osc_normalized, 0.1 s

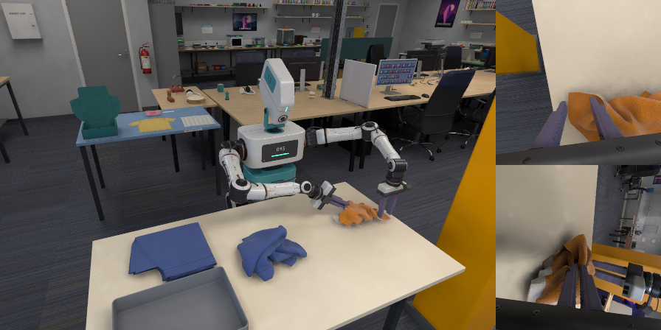R 424 217 826, 20 85 -48, 12 47 88, 7. L 513 390 790, 0 0 -100, 0 -100 0, 47. Base. Camera 1303 -677 1635, -82 35 -46, 39 92 1

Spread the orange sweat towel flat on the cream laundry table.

[-0.001, 0.004, -0.002, 0.000, 0.000, 0.000, 0.89, 0.000, 0.000, 0.000, 0.000, 0.000, 0.000, 0.26, 0.000, 0.000, 0.000]
